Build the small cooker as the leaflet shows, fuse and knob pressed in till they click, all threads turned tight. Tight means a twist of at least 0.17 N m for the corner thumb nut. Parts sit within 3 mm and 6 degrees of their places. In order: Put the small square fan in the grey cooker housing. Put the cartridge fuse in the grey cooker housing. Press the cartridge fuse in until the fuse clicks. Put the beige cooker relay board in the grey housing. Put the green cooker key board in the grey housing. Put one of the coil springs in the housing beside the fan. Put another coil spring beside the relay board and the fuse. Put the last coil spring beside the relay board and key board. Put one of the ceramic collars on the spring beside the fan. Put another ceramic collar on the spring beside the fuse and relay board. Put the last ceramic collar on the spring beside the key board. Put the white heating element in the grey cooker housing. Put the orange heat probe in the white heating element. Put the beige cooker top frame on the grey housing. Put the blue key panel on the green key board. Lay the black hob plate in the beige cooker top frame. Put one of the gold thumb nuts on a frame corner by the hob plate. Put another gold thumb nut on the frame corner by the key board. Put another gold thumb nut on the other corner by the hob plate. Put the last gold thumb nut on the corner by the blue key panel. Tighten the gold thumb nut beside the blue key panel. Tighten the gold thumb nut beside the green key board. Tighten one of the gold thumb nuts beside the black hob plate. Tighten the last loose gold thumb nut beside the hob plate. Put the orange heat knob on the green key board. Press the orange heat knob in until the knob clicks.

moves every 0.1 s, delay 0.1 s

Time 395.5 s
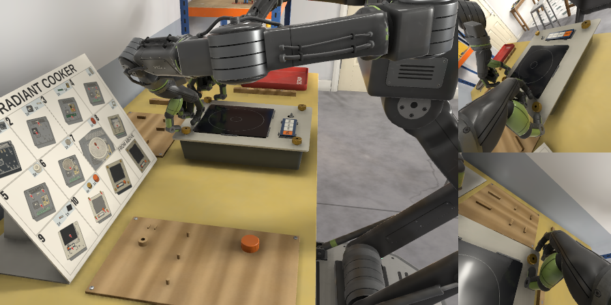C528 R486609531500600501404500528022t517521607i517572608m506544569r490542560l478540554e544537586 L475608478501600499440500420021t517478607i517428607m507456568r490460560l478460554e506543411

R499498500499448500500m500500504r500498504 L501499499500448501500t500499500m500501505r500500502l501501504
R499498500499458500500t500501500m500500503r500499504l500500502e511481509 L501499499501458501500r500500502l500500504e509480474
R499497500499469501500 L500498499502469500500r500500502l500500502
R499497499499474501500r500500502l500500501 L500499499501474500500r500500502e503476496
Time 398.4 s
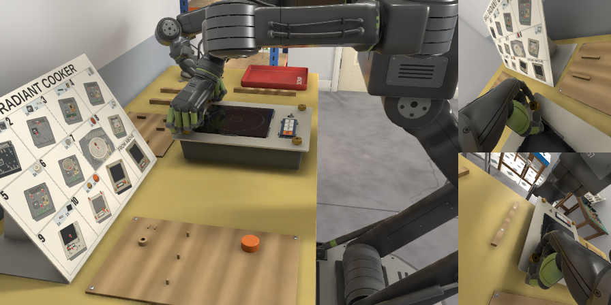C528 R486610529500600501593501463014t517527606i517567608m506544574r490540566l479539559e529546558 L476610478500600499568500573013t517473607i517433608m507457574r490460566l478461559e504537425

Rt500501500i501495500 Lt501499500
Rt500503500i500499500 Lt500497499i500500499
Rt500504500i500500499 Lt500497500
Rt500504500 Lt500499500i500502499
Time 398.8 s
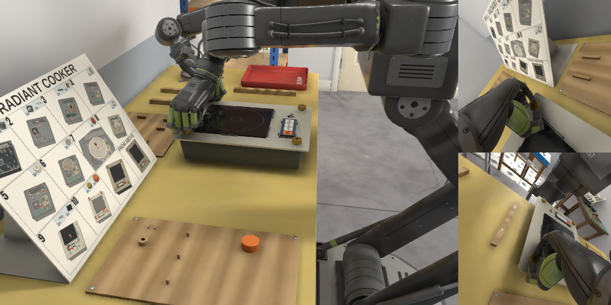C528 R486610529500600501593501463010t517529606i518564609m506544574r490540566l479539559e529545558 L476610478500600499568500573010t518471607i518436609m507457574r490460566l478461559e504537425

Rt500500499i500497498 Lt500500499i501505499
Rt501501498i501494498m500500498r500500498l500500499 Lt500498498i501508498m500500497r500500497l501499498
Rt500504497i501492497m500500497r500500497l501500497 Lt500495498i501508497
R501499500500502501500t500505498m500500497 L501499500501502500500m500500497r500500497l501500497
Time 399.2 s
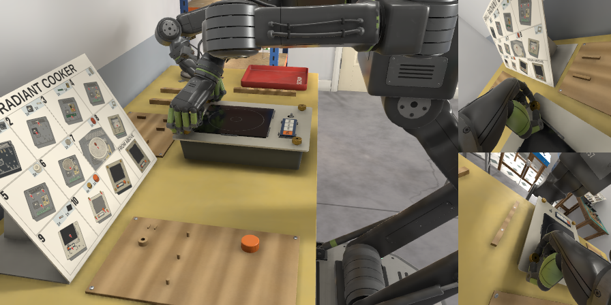C528 R486610529500600501593501463008t518530606i518563608m506544573r490540565l478539559e529546558 L476610477500600499568500574008t517470606i518438608m507457572r490460565l479461558e504537425

R500498501500509501500i501493498m500500497r500500497l501501497 L501499501501508500500t500494498i501507497m500500497r500500497l500500498
R500498501500517500500t501505499m500500497r500500497l501501497 L501499500500517500500m500500497r500500497l500500498
R500499501500527500500m500500497 L501499500500527500500m500500497r500500497l500500498
R499499501500535500500i501493497m500500497r500500497l500500498e512501529 L500500500500534499500t501495498m500500497r500500497l501499498e501488476
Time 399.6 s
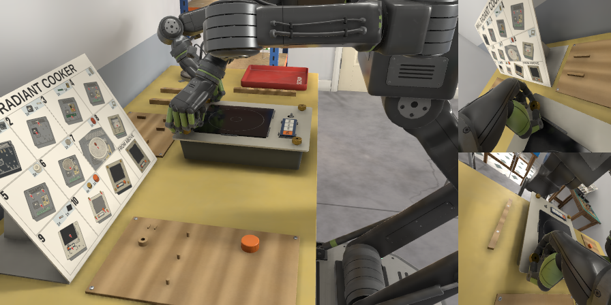C528 R486610529500600502585501447008t517531606i518563608m506544569r491540561l479540555e530546561 L476610477500600500580500560008t517470606i518438608m507457569r490460561l479460556e504536422

R499499501499538501500m500500497l500500498 L500499500500538499500
R500499502499539501500m500500497r500501497l500500498 L500499500500538500500m500500497r500499497l500499498
R500499502499539500500e521498535 L500500500500537500500e506493471
R500499502499539500500m500500497l500501499 L501499501500537500500
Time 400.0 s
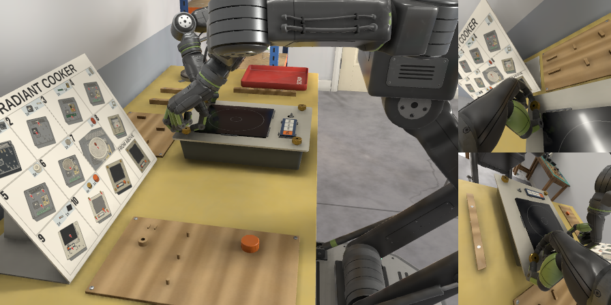C528 R486610529499600502544502410007t518531606i518563608m506544566r491540558l479540553e537546575 L476610477501600499600499510008t518470606i518438608m507457565r490459558l479459553e505532410

R500499502500539500500m500501498r499501499l500501499 L501499501501538500500m500499498r499499499l500499498
R500499502500538501500 L501499501501538500500e509493476
R500499502499538501500e522489525 L501499500501538500500
R501499502499538501500m500501499r500501499l500501499 L501499501500537499500m500499499r500498499
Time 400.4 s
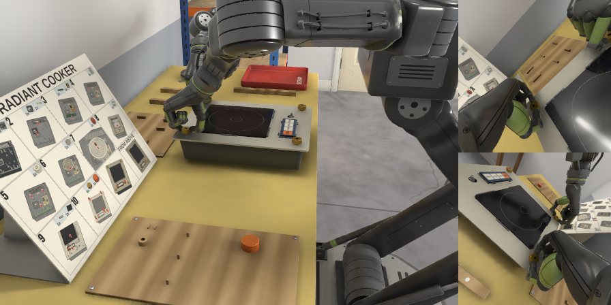C528 R485610530500600502490502401008t518531606i518563608m506545563r490541557l479541552e546544588 L475610478500600499589499455008t518470606i518437608m507456563r490458557l478458551e509529399

R501499502499534500500 L501499501500533499500
R501499502499530500500 L502499500501529500500
R501499502500527500500t500504498i501494498r500501499e503475503 L501499500501526500500e501492500
R501499501500523501500i501494497 L500499500500523500500e498490509
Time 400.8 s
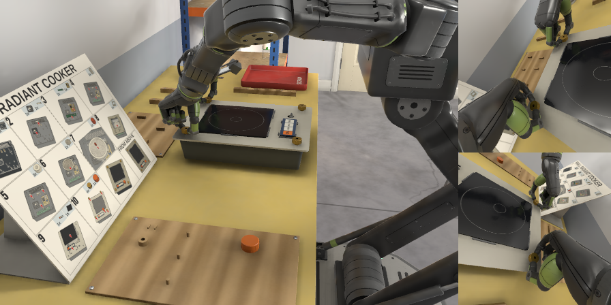C528 R485610530500600501444501417008t518531606i518563608m506545563r490542556l478542551e553538594 L475610478501600500558499419008t518469606i518437608m507455562r490457556l478458551e511523396

R502499501500521500500t500504498i501493497e501490501 L500499501500520500500e499504501
R502500500500520500500t500503498i501495497 L501499501500519501500e500525491
R502500500500522500500i501495498 L502499501500522500500e502540485
R503500500500525500500 L502499500500526500500
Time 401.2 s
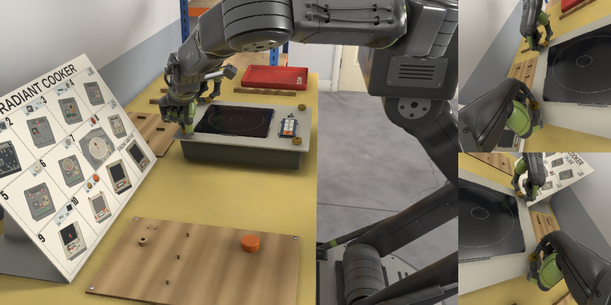C528 R485610531499600501421500438008t517531606i518562608m506545562r490543556l478542551e553531595 L475610478501600500531499405009t518470607i518438608m507455562r490457556l478458551e511526395

R502500500500528499500t501504498i501494497 L501499500500529500500
R502500500500533500500 L501499501500533500500
R502500500500537500500 L502499501500536500500
R502500499500538500500 L502499501500538501500
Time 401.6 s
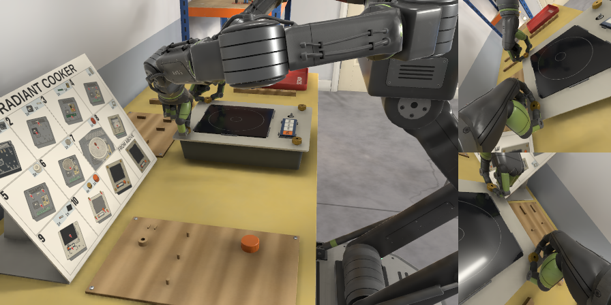C528 R486610531500600501402500478007t517531606i518562608m506545562r490543556l478542551e553534595 L475610478501600499487500401009t518470607i518438608m507455562r490457556l478458551e510540395

R502500499500538500500 L502499501500539501500
R501500499500538500500e479509478 L501499500500538500500e490506537
R501500499500539500500 L501499500500538500500
R501500499501539500500 L501499500499538501500
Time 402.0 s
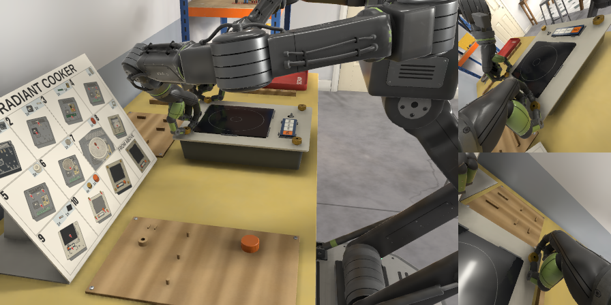C528 R487610531499600500406499533007t517531606i518562608m506545562r490543556l478542551e547539589 L475610478501600500436501423008t519470607i518438608m507455562r490457556l478458551e507545407

R500500499501539499500e478510470 L501498500499538501500
R500500499500539499500 L501498500499539500500e497497546
R500500499500537499500 L501498499499537500500t498495497
R500500500500525499500 L501498499499524501500
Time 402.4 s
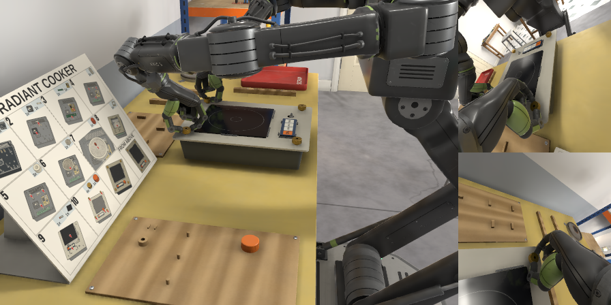C528 R487610530499600500438499578008t516531606i518562607m506545562r490543556l478542551e538544578 L476610479501600500405501470008t519470607i518438608m507455562r490457556l478458551e504546425

hold
hold
Ri501495498 L501499500500500500500i501506497
R499500501500499499500t501501499i500498499 L501498500500498500500t500499499i500502499
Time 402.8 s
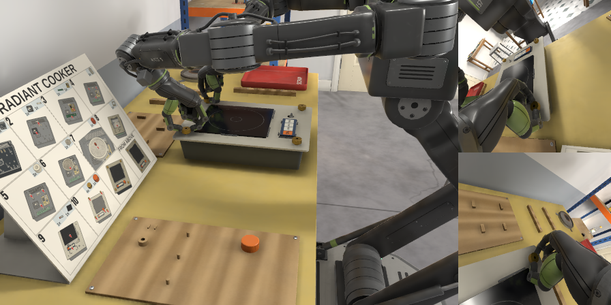C528 R487610530499600500450500587008t516531606i518562607m506545562r490543556l478542551e536546573 L476610479500600500401500484008t518469606i518438609m507455562r490457556l478458551e504545431

R499499501500492499500t500499500i500501500e502494504 L501497500500492500500t500501500i500499500e499496494
R499497501500483500500t500497500i500503500 L500496500500483500500t500503500i500497500
R499496502501467500500t499495500i499505500 L500496500500467500500t500506501i499495500
R499495501501453499500t500491500i499509500m500499505r500499502l500499501e521486531 L500496499500453500500t500508501i499490499m500501505r500500503l500501501e504497447
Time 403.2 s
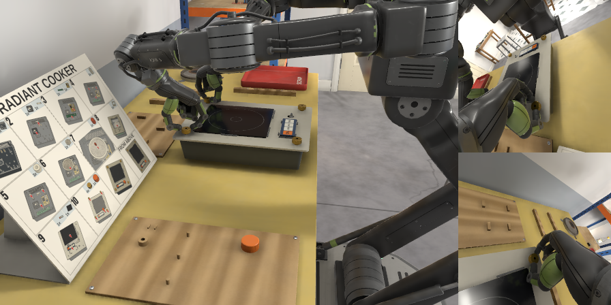C528 R486610530499600500435499576011t516529607i518564607m506545562r490543556l478542551e537544576 L476609479501600499406500466011t517471606i518436609m507455562r490457556l478458551e504544428

R500495500501447499500t501492500i499507500m500499506r500498506l501498505e526484536 L501495498501446500500t499506500i499493499m500501506r500503506l501502505e507494441
R500495500500445499500t501496500m500500506r500499504l500498504e529487534 L501496498501445500500m500500507r500502504l500502504e511492444
R500496500500446499500t501500500i500501500m500500506r500499507l501498504e528489529 L501498498501446500500m500500506r500502506e514489450
R500498500500448499500m500499505l500499505 L500499499501448500500i500501500m500500505r500501505l501502503
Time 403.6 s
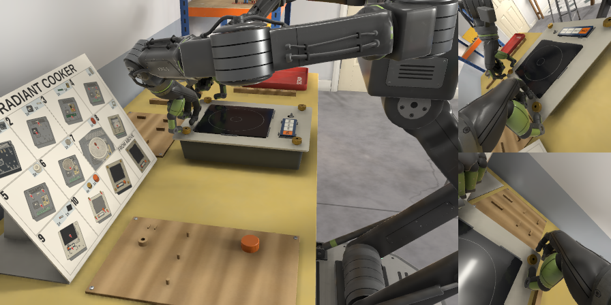C528 R486608531500600502400500509022t516521606i517572607m506545569r490541560l478540555e547538589 L475608478501600499457500410021t517478607i517428608m507456569r490459561l478460555e507542405

R500499500500456500500t500501500m500499504r500499505e512482510 L500499499501456500500m500501504e506492480
R499498500499466500500e504486502 L500499500500466501500e505477488
R499497500499471500500m500500501e501486500 L501499499500471501500l500500501e502464499
R500498501499473500500m500500501 L501497499501473500500
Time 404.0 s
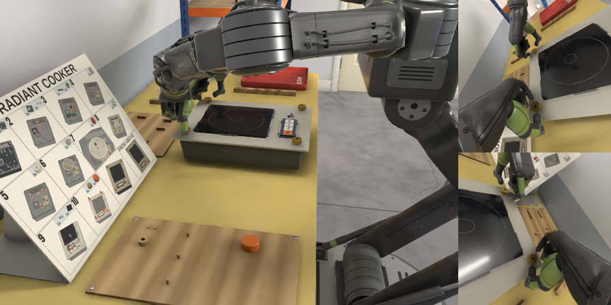C528 R486608530501600502413502451021t516522606i517572608m506544573r490540566l478539559e553532595 L475609478501600499516499401020t517478606i517429608m507457574r490460565l479462557e511535393

R499498500499476501500 L501499499501475500500l500499501
R500499499500478500500 L502499500500478500500e499474513
R501498499500478500500e500520501 L503498500500479499500l500499501e500489505
R501499499500478500500 L502499500500479499500l500500501e500508496
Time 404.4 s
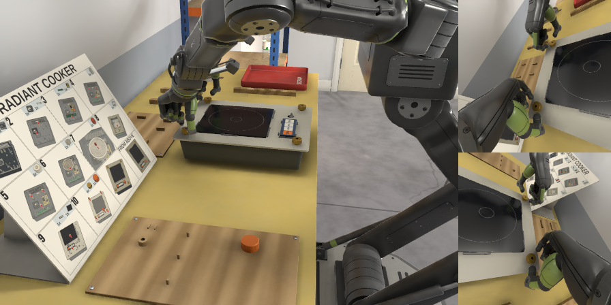C528 R485608530500600502435502424021t516522606i517572608m506544574r490540566l478539559e553531594 L475608478501600500549499413020t517478606i517429608m507457574r490460566l479461558e511520397

R501500499500478500500 L501500499500478500500l500500501
R501499498500472500500 L501500499499472500500
R501499498500463500500 L501499499499463500500
R501498499500456500500e477515476 L501498500500456501500
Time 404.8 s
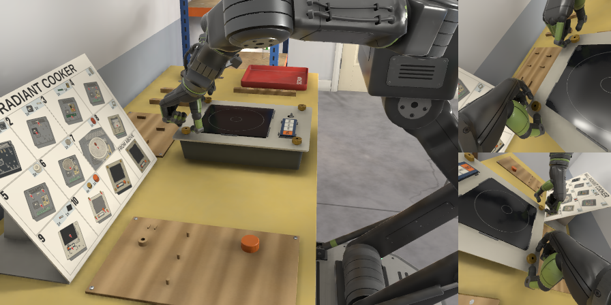C528 R485608530500600502469502405021t516522606i517572608m506544574r490540566l478539559e551539593 L476609477502600499578498438020t517478606i517429608m507457574r490460566l479461559e511525395

R501499498500451500500 L501499500500451501500
R501499498500447500500 L501500501499447501500e486509539
R502502498500445500500 L502502501499445500500
R503503499501444500500e468502446 L502503501499445500500e488512549
